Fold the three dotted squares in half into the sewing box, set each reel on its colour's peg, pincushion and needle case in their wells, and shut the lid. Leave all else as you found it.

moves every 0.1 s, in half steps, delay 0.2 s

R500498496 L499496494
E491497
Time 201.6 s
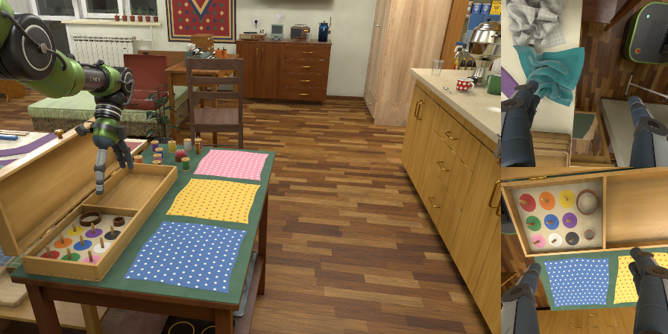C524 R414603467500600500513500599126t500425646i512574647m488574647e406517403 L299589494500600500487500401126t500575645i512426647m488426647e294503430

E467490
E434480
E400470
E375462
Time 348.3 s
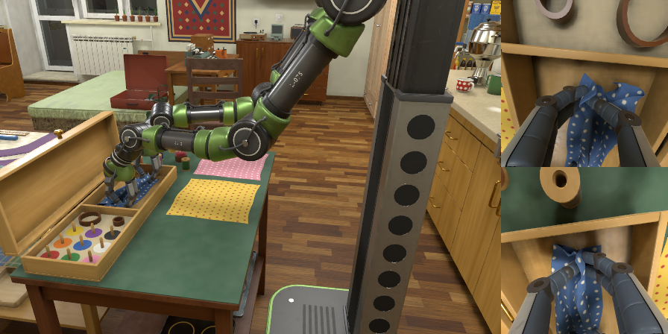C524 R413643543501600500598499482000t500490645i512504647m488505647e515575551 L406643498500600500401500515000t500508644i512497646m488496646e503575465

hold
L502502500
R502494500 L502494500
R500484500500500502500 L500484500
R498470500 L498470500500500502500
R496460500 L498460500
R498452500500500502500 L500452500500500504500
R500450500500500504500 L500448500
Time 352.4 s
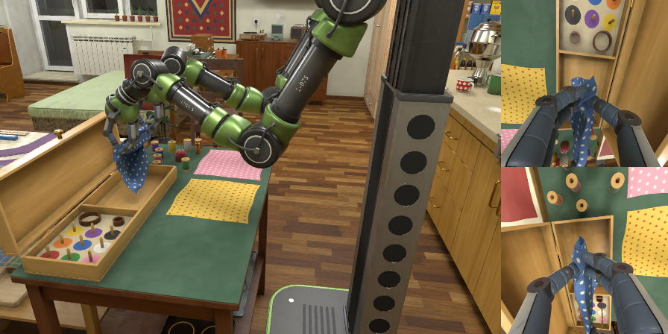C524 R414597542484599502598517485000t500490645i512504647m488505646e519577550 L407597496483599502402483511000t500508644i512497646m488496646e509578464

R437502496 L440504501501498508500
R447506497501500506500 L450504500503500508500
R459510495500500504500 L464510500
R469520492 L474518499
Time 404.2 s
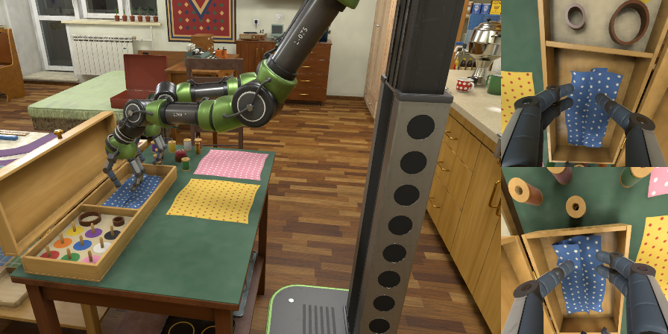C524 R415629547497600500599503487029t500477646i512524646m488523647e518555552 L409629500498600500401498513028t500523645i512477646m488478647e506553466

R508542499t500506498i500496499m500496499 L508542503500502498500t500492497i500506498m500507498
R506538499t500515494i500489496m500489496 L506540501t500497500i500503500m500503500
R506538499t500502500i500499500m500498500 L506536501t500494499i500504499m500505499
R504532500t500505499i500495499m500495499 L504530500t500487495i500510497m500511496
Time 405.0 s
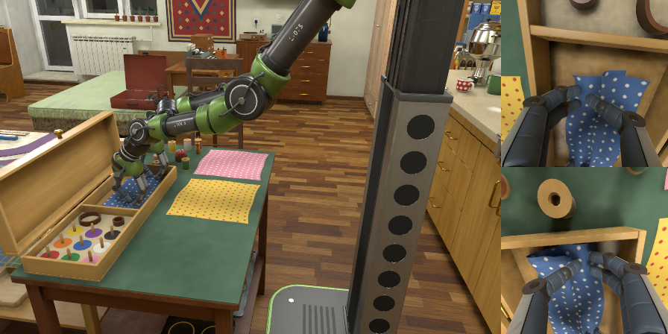C524 R417642546500600500599500487012t500486644i512515646m488514646e514552552 L411642501500600500401501514007t500511642i512487645m488488645e501550468

R496500500t500495500i500504500m500505500 Lt500506501i500495501m500495501
R496500500t500496500i500504500 L496500500i500496500m500496500
R494500501t500496500i500504500m500504500 L494500501t500504500m500496500
R494498501t500496500i500505500m500505500 L492498501t500505500i500495500m500495500
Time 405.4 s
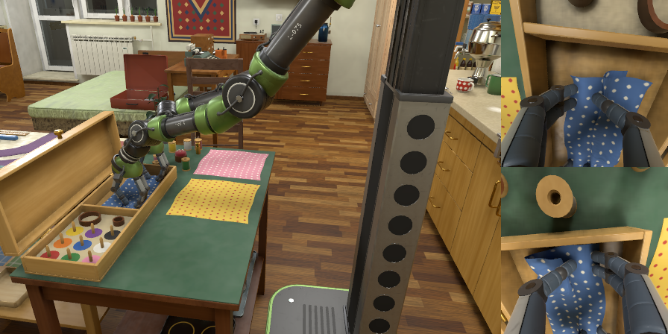C524 R416643546500600500599500487023t500479645i512519646m488519646e512551552 L411642501500600500401500514023t500521646i512480647m488481647e500549469

R494498503t500496500i500505500 L494498501t500503500i500497500m500497500
R494498503t500495500i500505500m500505500 L494498499t500505500i500495500m500495500
R496498500i500504500m500504500 L496498499t500503500
R496498500t500496500i500504500m500504500 L496498499t500504500i500495500m500496500
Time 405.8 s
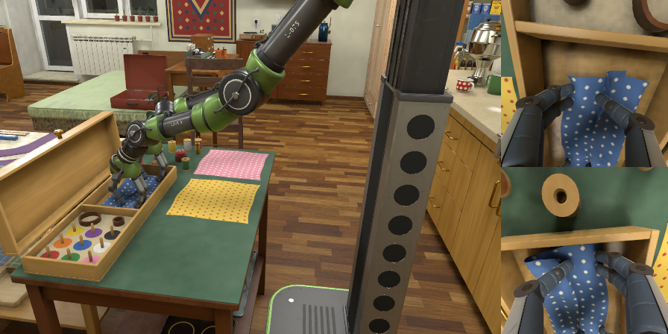C524 R415643546500600500599500487033t500474645i512525646m488524646e510550552 L409643501500600500401500514032t500525646i512476647m488476647e498547469

Rt500498500 L498498500i500497500
R500498500
hold
hold
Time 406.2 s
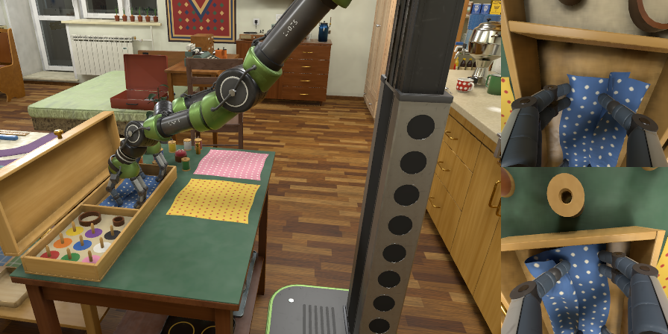C524 R414643547500600500599500487041t500470645i512529646m488529646e509549552 L408643501500600500401500513040t500529646i512471647m488472647e496546470

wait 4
L504496498
hold
hold
hold
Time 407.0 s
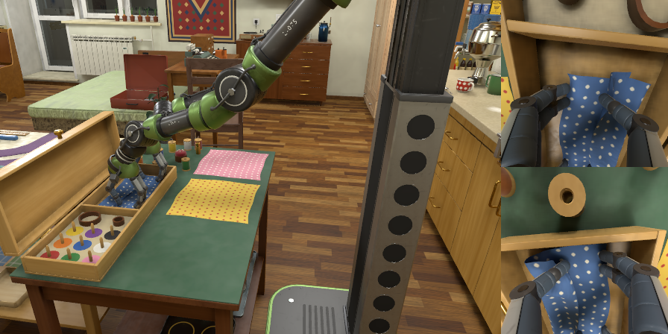C524 R414643546500600500599500487042t500470645i512529646m488529647e509549552 L408643501500600500401500514041t500530646i512471647m488472647e496546470

R502500500 L502500500
R502502500 L500502500
R502504500 L498504500
R502504500 L498504500
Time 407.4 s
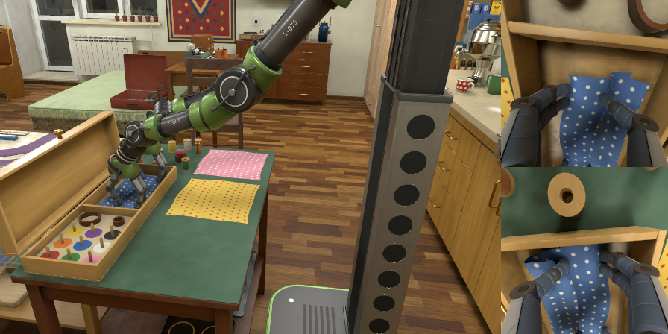C524 R414643546500600500599500487042t500470645i512529646m488529647e509548552 L408643501500600500401500514041t500530646i512471647m488472647e496546470

hold
Lt500501500
hold
hold
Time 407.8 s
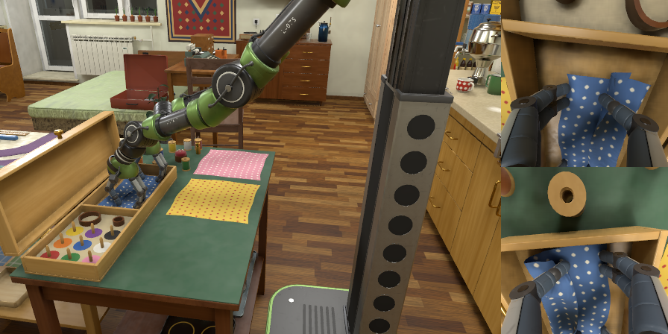C524 R414643546500600500599500487042t500470645i512529646m488529646e508548552 L407643502500600500401500514041t500529646i512471647m488471647e494544471

Rt500505500i500495500m500495500 L504502498t500495500i500505500m500505500
hold
Lt500495500i500505500m500505500
Rt500505500i500496500m500496500 Lt500495500i500505500m500505500
Ri500496500m500496500 Lt500495500i500505500m500505500
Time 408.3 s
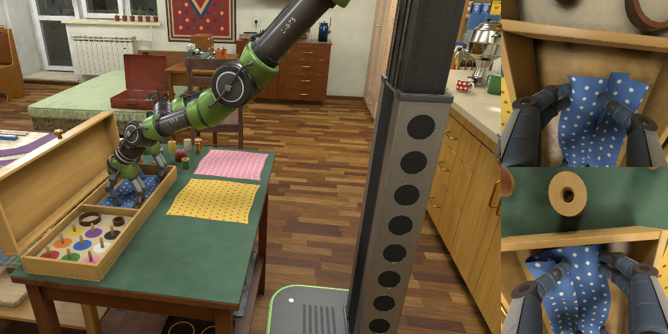C524 R414643546500600500599500487035t500474645i512526646m488526646e508548552 L407643501500600500401500514034t500526645i512475647m488474647e494544471

Rt500504500i500496500m500496500 Lt500495500i500505500m500505500
Rt500504500i500496500m500496500 Lt500495500i500505500m500505500
Rt500504500i500496500m500496500 Lt500495500i500505500m500505500
Rt500504500i500496500m500496500 Lt500495500i500505500m500505500
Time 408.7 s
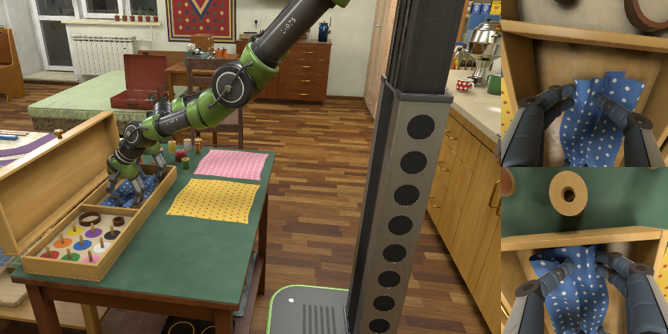C524 R414643546500600500599500487028t500477645i512522646m488522646e508548552 L407643501500600500401500514025t500521645i512480647m488479647e494544471

Rt500504500i500496500m500496500 Lt500495500i500505500m500505500
Rt500504500i500496500m500496500 Lt500495500i500506500m500505500
Rt500504501i500496501m500496501 Lt500496500i500506500m500505500
Rt500504501i500496501m500496501 Lt500496500i500506500m500505500
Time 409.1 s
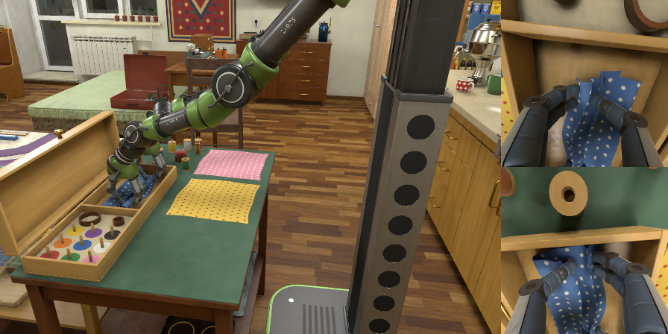C524 R413643546500600500599500487018t500482645i512518646m488517646e508548552 L407643501500600500401500514012t500515645i512486647m488485646e494544471

Rt500504500i500496500m500496500 Lt500496500i500506499m500505500
Rt500505500i500495500m500495500 Lt500496500i500506499m500505500
Rt500505500i500495500m500495500 Lt500495500i500506500m500505500
Rt500505500i500495500m500495500 Lt500495500i500505500m500505500
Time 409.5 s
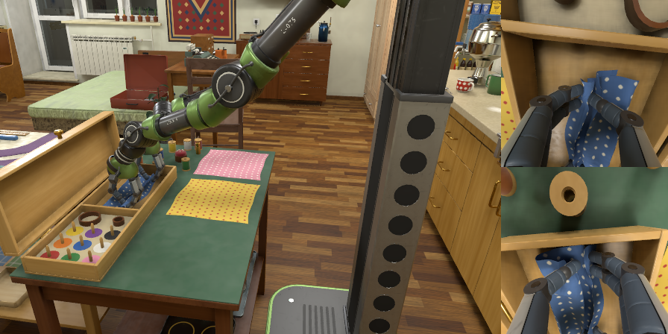C524 R414643546500600500599500487010t500486646i512514647m488514647e508548552 L407643501500600500401500514004t500511645i512491647m488489646e494544471

Rt500505500i500495500m500495500 Lt500495500i500505500m500505500
Rt500506500i500495500m500494500 Lt500499500m500506500
Rt500506500i500495500m500494500 Li500505499m500506499
Rt500501499i500494500m500498499 Lt500491496i500508497m500506497
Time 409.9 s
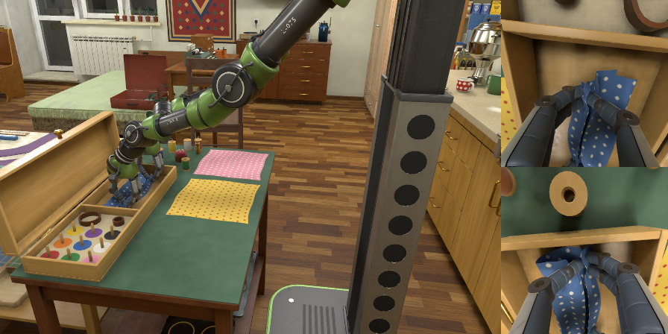C524 R414643546500600500599500487001t500491646i512508647m488510647e508548552 L407643501500600500401500514000t500509647i512495648m488493647e494544471

Ri500493499 Lt500478489i500516492m500515492
Rt500510496i500494497m500491497 Lt500468480i500524485m500523486
Rt500522489i500486492m500482492 Lt500467478i500526484m500525486
Rt500532481i500478487m500474487 Lm500524486
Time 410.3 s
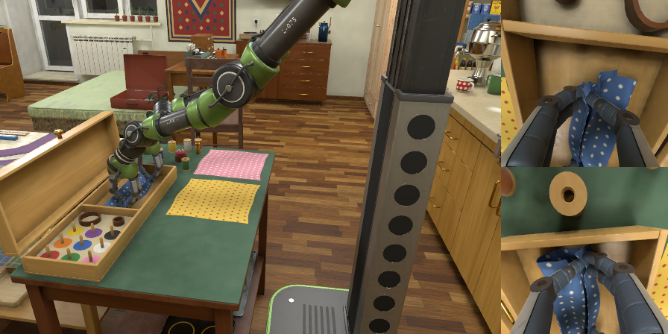C524 R414643546500600500599500487000t500491646i512505648m488509647e508548552 L407643501500600500401500514000t500509646i512496648m488495647e494544471

Rt500534478i500475485m500472485
hold
hold
hold
